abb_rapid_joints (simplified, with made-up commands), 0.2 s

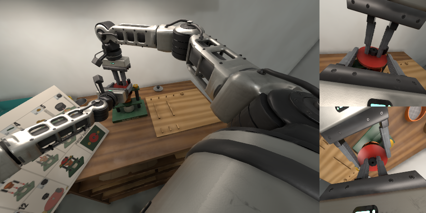R joints 98 33 -97 63 -83 91 -94, 569 -249 211, 0 -1 -100, 84 54 0, 22. L joints 76 -5 -100 67 -17 -24 -77, 563 -243 199, 64 -75 -16, -76 -65 0, 81. Torso joints 404. Base. Head -44 44. Camera 98 -57 501, 52 -50 -69, -70 -72 0
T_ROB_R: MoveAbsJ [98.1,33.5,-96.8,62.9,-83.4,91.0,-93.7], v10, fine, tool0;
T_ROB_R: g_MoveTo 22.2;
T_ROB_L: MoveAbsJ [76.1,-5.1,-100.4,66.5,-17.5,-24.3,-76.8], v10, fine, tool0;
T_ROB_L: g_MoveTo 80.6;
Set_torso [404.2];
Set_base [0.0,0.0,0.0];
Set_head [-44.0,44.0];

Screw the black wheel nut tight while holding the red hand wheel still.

T_ROB_R: MoveAbsJ [98.0,33.5,-96.9,62.4,-82.9,90.9,-68.7], v10, fine, tool0;
T_ROB_R: g_MoveTo 0.2;
T_ROB_L: MoveAbsJ [76.1,-5.3,-100.9,66.2,-16.7,-24.1,-77.0], v20, fine, tool0;
T_ROB_L: g_MoveTo 60.4;
